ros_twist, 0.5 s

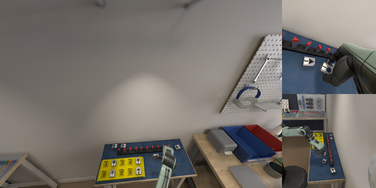R 493 -233 62, 0 -1 -100, 89 -46 0, 17, tips 19 31 148, 21 82 150, 8 54 75, -13 52 68. Base. Head -5 31. Camera 120 -7 921, 85 -7 -52, -8 -100 0

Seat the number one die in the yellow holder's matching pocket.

twist: {linear: {x: 0.007, y: 0.170, z: 0.007}, angular: {x: 0.01, y: 0.00, z: 0.71}}
gripper: {position: 0.002}
thumb: {thumb_x: 0.000, thumb_y: 0.000, thumb_z: 0.000}
index: {index_x: 0.000, index_y: 0.000, index_z: 0.000}
middle: {middle_x: 0.000, middle_y: 0.000, middle_z: 0.000}
ring: {ring_x: 0.000, ring_y: 0.000, ring_z: 0.000}
cmd_vel: {linear: {x: 0.000, y: 0.000}, angular: {z: 0.000}}
head: {pan: 0.00, tilt: 0.00}
